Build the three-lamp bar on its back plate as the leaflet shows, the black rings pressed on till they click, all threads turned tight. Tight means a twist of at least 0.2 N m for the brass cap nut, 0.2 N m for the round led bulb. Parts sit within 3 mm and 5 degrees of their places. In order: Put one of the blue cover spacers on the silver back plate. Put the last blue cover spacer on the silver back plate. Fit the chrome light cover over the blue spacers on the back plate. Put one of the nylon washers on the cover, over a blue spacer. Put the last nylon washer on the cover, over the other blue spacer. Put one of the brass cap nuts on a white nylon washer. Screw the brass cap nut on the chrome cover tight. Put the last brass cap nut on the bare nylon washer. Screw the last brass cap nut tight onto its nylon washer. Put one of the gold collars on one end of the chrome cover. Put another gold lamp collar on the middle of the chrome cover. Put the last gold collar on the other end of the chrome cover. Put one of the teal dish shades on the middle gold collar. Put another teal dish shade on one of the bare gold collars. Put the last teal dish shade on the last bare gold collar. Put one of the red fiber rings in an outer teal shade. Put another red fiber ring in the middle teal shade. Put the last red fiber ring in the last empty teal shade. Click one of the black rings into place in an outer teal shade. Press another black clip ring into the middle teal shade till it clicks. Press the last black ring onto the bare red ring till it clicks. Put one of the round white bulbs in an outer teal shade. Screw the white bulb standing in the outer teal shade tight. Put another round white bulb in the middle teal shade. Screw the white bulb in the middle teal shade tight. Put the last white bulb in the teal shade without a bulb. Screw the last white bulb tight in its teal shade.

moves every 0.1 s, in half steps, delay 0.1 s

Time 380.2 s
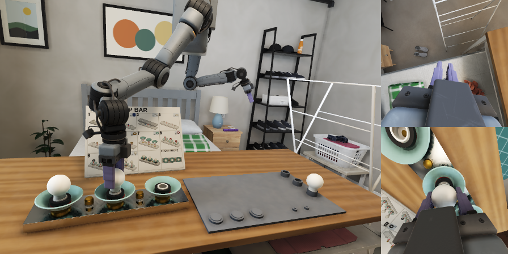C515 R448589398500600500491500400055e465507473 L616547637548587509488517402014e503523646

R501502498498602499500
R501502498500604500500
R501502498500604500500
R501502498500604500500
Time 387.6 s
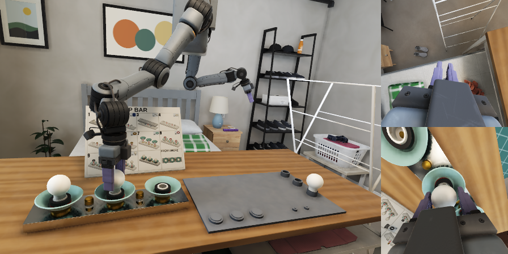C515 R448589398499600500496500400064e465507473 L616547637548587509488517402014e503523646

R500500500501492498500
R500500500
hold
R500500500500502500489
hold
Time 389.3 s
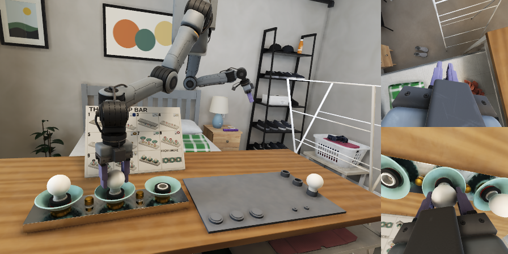C515 R448590399500600500423500436055e474513476 L616547637548587509488517402014e503523646

R499500497500604500500
R499500497500606500500
R500500496498604499500
R500500496498604499500
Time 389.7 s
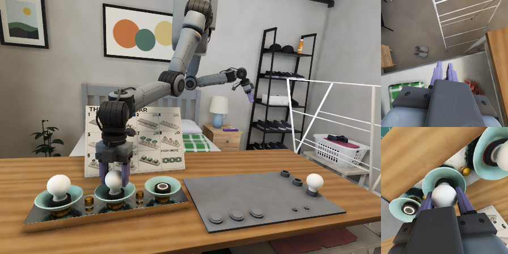C515 R448590399500600500402500520055e482516478 L616547637548587509488517402014e503523646

R499500497498604499500
R497500496500604500500
R497500496500604500500
R497500496497606501500
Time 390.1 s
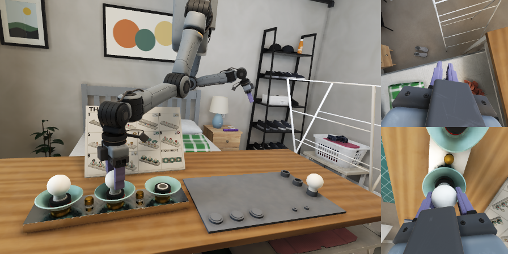C515 R448590399500600501445499584055e487518478 L616547637548587509488517402014e503523646

R497500496497604501500
R497500496498604499500
R497500496497604501500
R497500496499604502500
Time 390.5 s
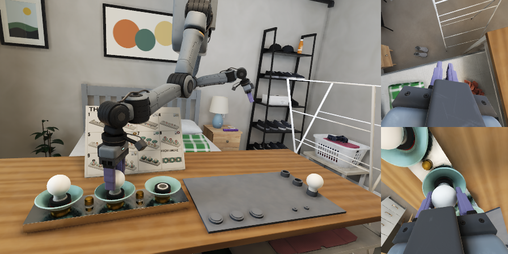C515 R448590399500600501522499598055e491517475 L616547637548587509488517402014e503523646

R497500496499604502500
R497500496497604501500
R496500498499604502500e514486471
R495500497499604502500
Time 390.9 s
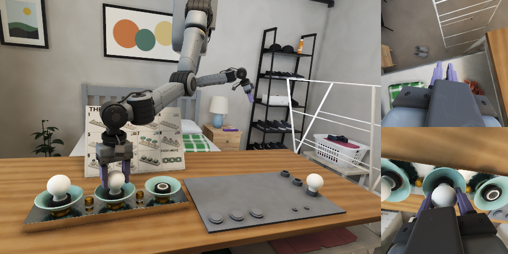C515 R448590399501600501579499561055e494515469 L616547637548587509488517402014e503523646

R495500497499604502500
R496500498499604502500
R496502498501604503500
R496502498501604503500
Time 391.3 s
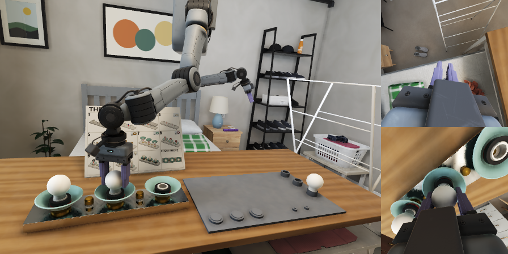C515 R448590398501600500597499476055e497510461 L616547637548587509488517402014e503523646

R496502498499604502500e510474465
R496502500500604500500
R496502500500602500500
R497502501502604501500
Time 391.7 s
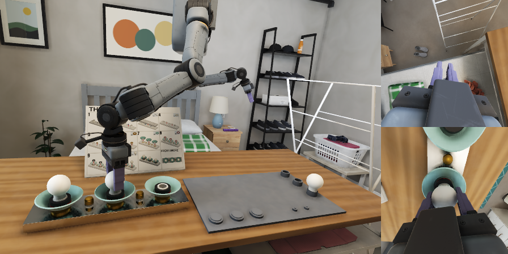C515 R448590398501600500551499414055e499504453 L616547637548587509488517402014e503523646

R499502502502582501500
R501500498500540500500
R501500498500512500500
R501500498500504500495
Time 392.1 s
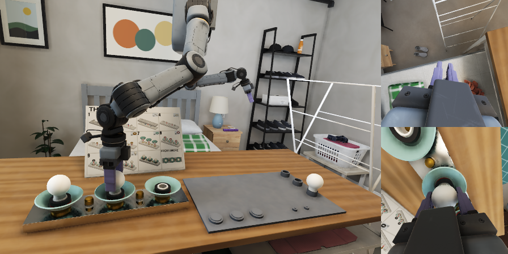C515 R448591398500600500500500400057e500500448 L616547637548587509488517402014e503523646

hold
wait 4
R501500498500502500510
R501500498500502500508
hold
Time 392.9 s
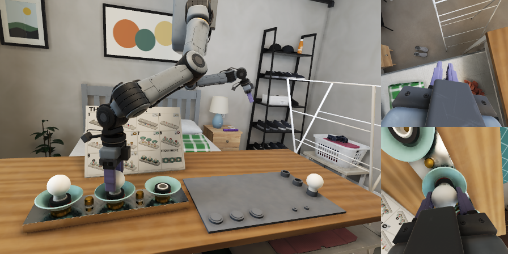C515 R448591398500600500498500400057e500499448 L616547637548587509488517402014e503523646

hold
hold
hold
R500498500500476500500
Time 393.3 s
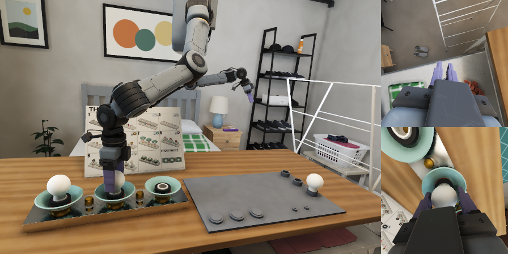C515 R448591398500600500497500400065e500499448 L616547637548587509488517402014e503523646

R500498500500434500500
R499500502500404500500e496530531
R499502502500396500500
R499502502500396500500
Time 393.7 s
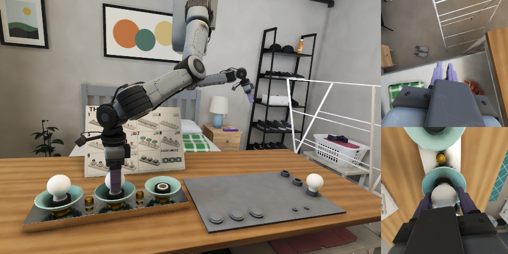C515 R448591398500600501549500413065e500503451 L616547637548587509488517402014e503523646

R501500498498396499500
R500500500498396499500
R499502502500396500500e488530545
R500500500500396500500
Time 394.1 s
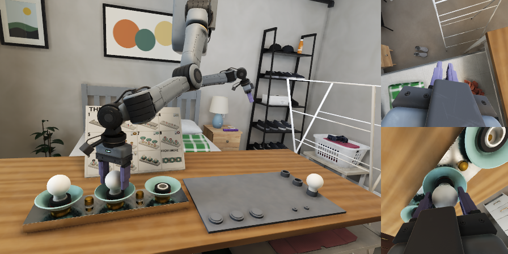C515 R448591398500600500597500474065e498509459 L616547637548587509488517402014e503523646

R500500500500396500500
R500500500498396499500
R500500500499396497500
R500500500501398498500
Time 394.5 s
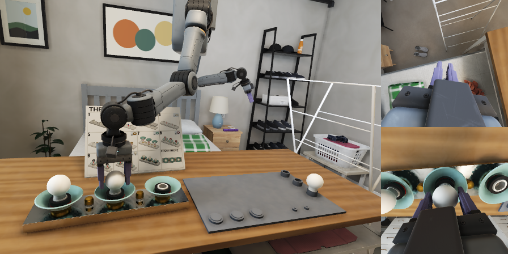C515 R448591398500600500586500552065e494514468 L616547637548587509488517402014e503523646

R498500499498396499500
R500502500498396499500
R500502500500396500500
R498500499500398500500
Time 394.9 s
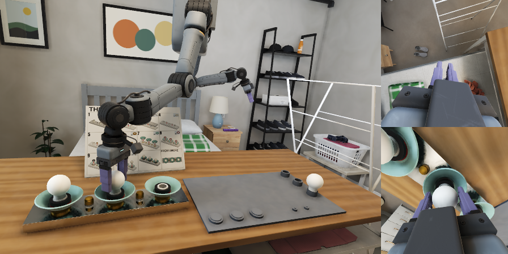C515 R448591398500600501522500597065e492517474 L616547637548587509488517402014e503523646

R498498499498398499500
R502500501499396497500
R500500500501396498500
R498500499500396500500
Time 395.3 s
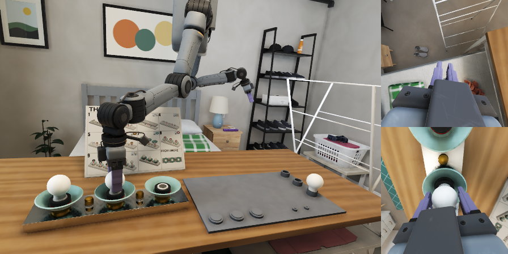C515 R448591398500600500446500584065e488518478 L616547637548587509488517402014e503523646

R500500500500396500500
R500500500500398500500e471492502
R501500498499398497500
R500500500501396498500
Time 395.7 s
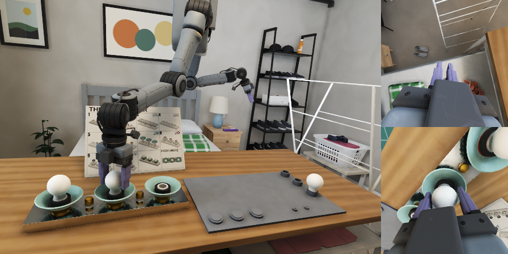C515 R448591398499600500402499520065e483517478 L616547637548587509488517402014e503523646

R500500500500396500500
R500498500500396500500
R500500500501398498500
R500500500501398498500
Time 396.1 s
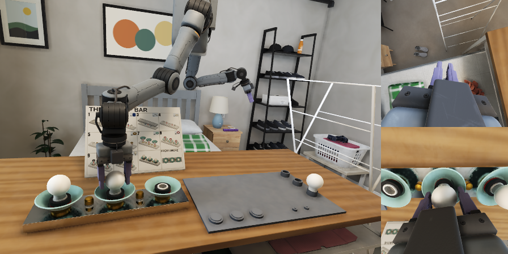C515 R448591398499600500412499452065e476514477 L616547637548587509488517402014e503523646

R498498499500396500500
R500500500500396500500
R500500500501396498500
R500500500501396498500
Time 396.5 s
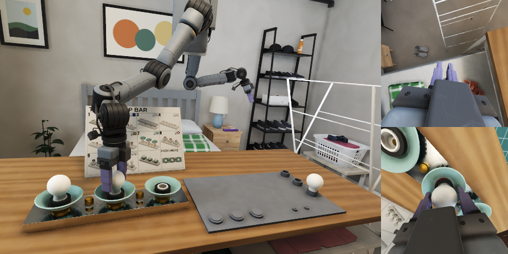C515 R448591398499600500474500404065e466508474 L616547637548587509488517402014e503523646

R500498500501396498500
R500500500501420498500e480482491
R500500500500464500500
hold
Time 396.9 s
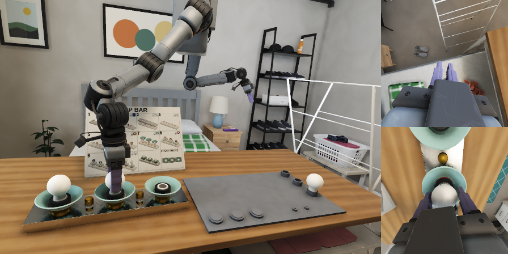C515 R448591398500600500547500412065e459502471 L616548637548587509488517402014e503523646

R500500500500500500500
hold
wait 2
R500500500500500500486
hold
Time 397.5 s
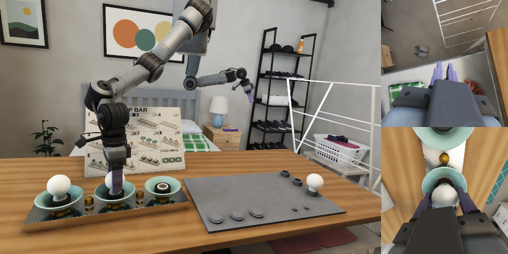C515 R448591398500600500548500412065e459502471 L616547637548587509488517402014e503523646

hold
hold
hold
R500500500500500500491
R500500500498508499500
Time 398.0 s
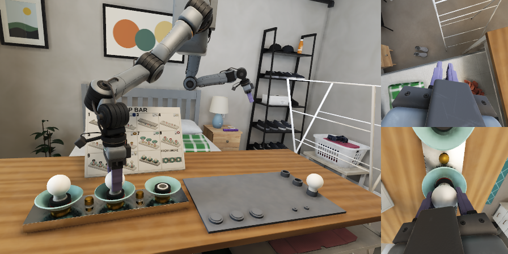C515 R448591398500600500548500412055e459502471 L616547637548587509488517402014e503523646

R500500500498546499500
R498500499500586500500
R498500499500606500500
R500500500500612500500e541532515
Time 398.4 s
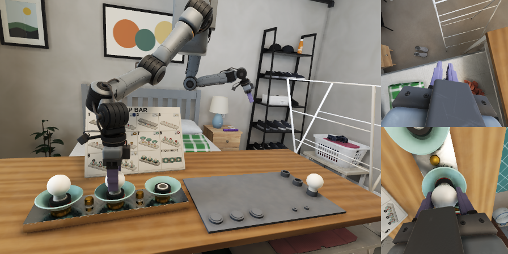C515 R448591398500600500520500402056e461504472 L616547637548587509488517402014e503523646

R501500498500614500490
R502500496500612500490
R499500497500612500490
R502500496499612502500
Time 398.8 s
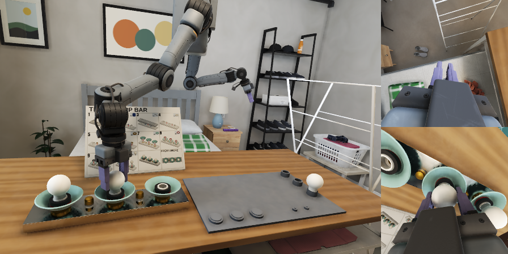C515 R448591399501600500436500423057e469510475 L616547637548587509488517402014e503523646

R500500496499614502500
R500500496499612502500
R498500499500610500500
R498500499500612500500
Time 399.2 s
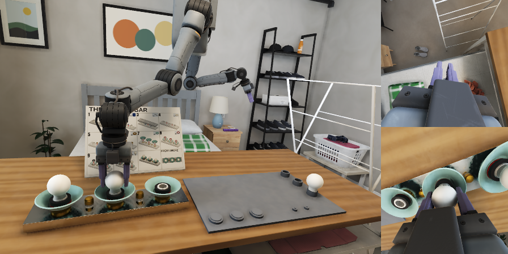C515 R448591398500600500400500493057e478515478 L616547637548587509488517402014e503523646

R498500499500614500500
R496500498500610500500
R498498499500612500500
R498498499500610500500
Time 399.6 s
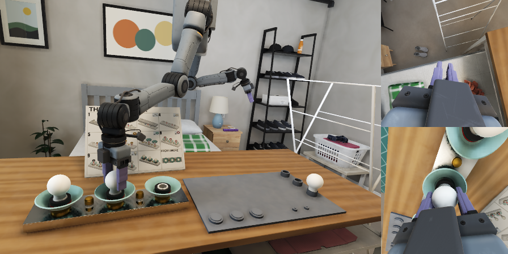C515 R448591398500600500420500560057e485517478 L616547637548587509488517402014e503523646

R498500499500612500500
R500500500500610500500
R499500502499610502500
R500500500502612501500
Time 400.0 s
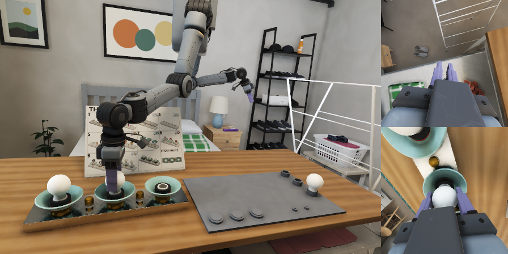C515 R448591398500600500487500599057e489518477 L616547637548587509488517402014e503523646

R501500498500612500500
R501500498499610502500
R502500496499612502500
R500500496500610500500
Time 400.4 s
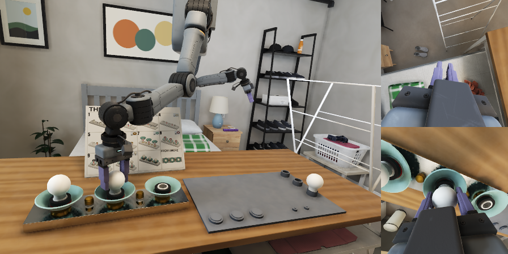C515 R448591399500600500569500572057e493516472 L616547637548587509488517402014e503523646

R497500496500612500500e511482463
R499498497501610503490
R498500499502610501490
R497498496500610500490
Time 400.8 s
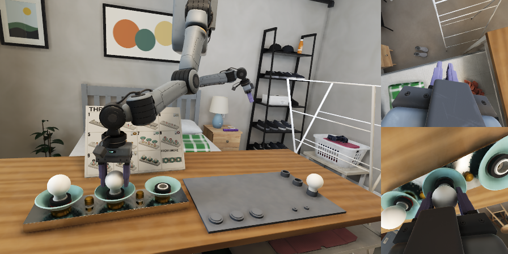C515 R448591399500600500600500510057e496513465 L616547637548587509488517402014e503523646

R497498496501610503490
R498498499502610501490
R497498501500612500500e508472464
R500498500500612500500
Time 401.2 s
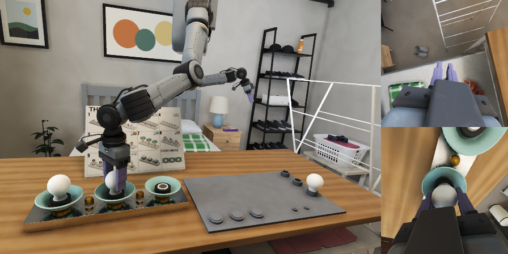C515 R448591398501600500570499429057e499506455 L616547637548587509488517402014e503523646

R500498500502612501500
R498498499502602501500
R498498499500566500500
hold
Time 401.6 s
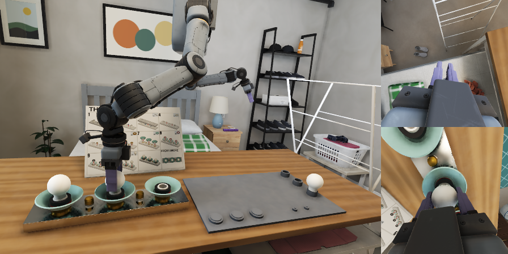C515 R448591399500600501509501400057e500500448 L616547637548587509488517402014e503523646

R501500498498510499500
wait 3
R501500498500506500513
hold
hold
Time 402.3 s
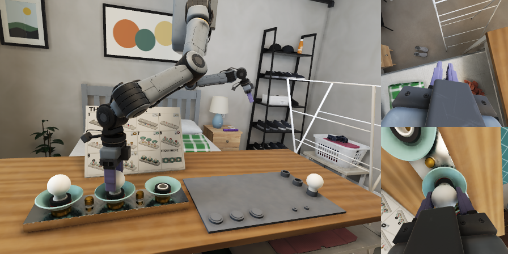C515 R448591398500600500500500400056e500500448 L616547637548587509488517402014e503523646

hold
hold
hold
R500498500499496502500
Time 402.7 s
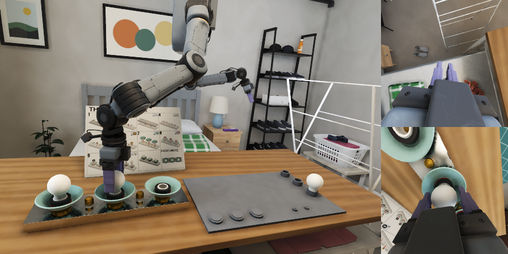C515 R448591398500600500498500400069e500499448 L616547637548587509488517402014e503523646

R500494500499486502500
R500490500498472504500
R496484500497454505500
R497482501499438506500e510526527
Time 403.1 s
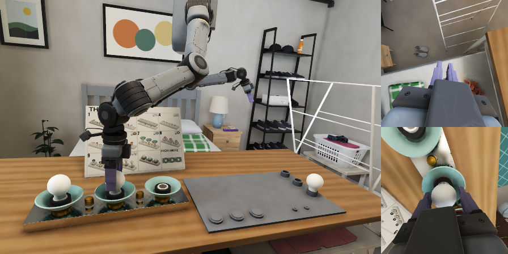C515 R448589398498600499514499401069e502501449 L616547637548587509488517402014e503523646

R498478499498432508500
R500478500498430508500
R499476497498428508500
R499476497498428508500
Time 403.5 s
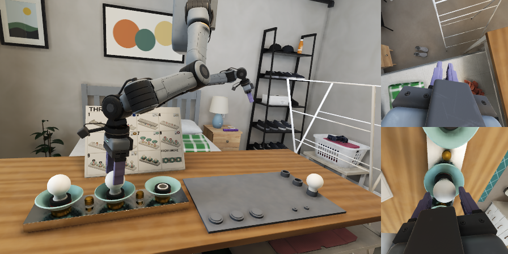C515 R448584398494600496562501421069e504506455 L616547637548587509488517402014e503523646

R498476499498428508500
R498478499498428508500e485530546
R499478497499428506500
R499478497499430506500
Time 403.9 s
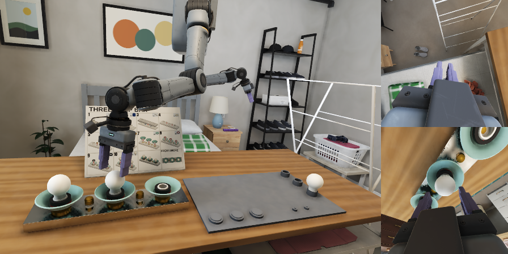C515 R447579398491599490594505466069e503513464 L616547637548587509488517402014e503523646

R499478497497434507500
R500482500497446505500
R500488500498464504500
R499492497499482502500
